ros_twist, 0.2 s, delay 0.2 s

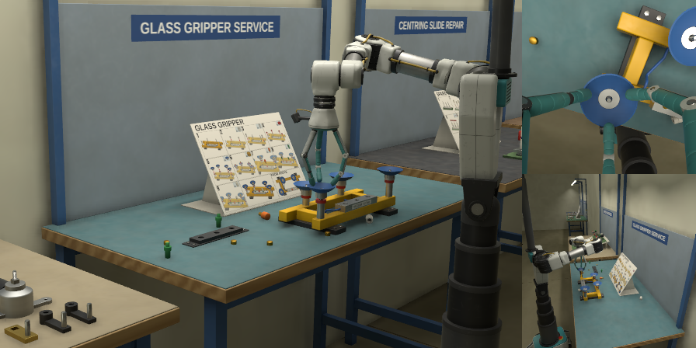R 418 127 153, -1 0 -100, -49 -87 0, 50, tips 0 -32 199, 27 15 199, -27 15 199. Base. Camera -237 2114 618, 38 -90 -21, -92 -39 2

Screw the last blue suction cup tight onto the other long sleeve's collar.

twist: {linear: {x: 0.000, y: -0.002, z: -0.041}, angular: {x: -0.02, y: 0.03, z: -0.49}}
gripper: {position: 0.053}
thumb: {thumb_x: 0.000, thumb_y: 0.000, thumb_z: 0.000}
index: {index_x: 0.000, index_y: 0.000, index_z: 0.000}
middle: {middle_x: 0.000, middle_y: 0.000, middle_z: 0.000}
cmd_vel: {linear: {x: 0.000, y: 0.000}, angular: {z: 0.00}}
